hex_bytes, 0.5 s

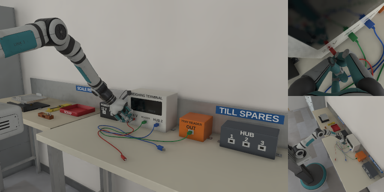R -74 390 1180, 65 74 18, -40 54 -74, 19, tips 0 31 94, -6 1 129, 8 6 141, -9 9 143, 17 6 111. Base. Camera 438, 0 21 98, 100 0 0

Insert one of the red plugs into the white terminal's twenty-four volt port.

7EA7B4802800800800F838008008008008008008008008008008008008008008007FB800800
